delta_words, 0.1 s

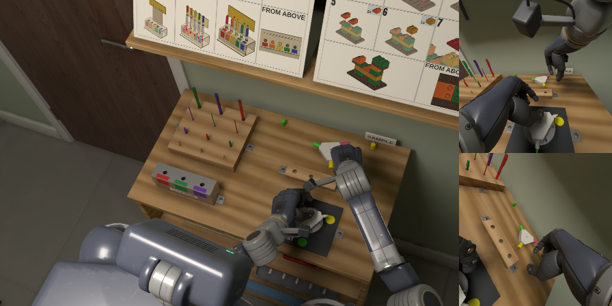R 117 1354 703, 9 99 12, -9 -12 99, 15, tips 15 26 124, 15 68 125, 6 43 74, -10 40 66, -21 39 60. L 24 1366 610, 55 80 24, 3 27 -96, 10, tips 15 -29 124, 16 -65 125, 6 -44 74, -10 -40 66, -21 -39 59. Base. Camera 1445, -12 86 50, 99 14 0

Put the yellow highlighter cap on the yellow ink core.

R right 16 down 5 away 17 tipaway 2 ccw 6 tipright 7t500500500i500500500m500500500r500500500l501500500 L right 1 down 7 near 1 tipaway 2 ccw 4 tipleft 1 open 1t500500500i500499500m500500500r500500500l499500500 B500500500
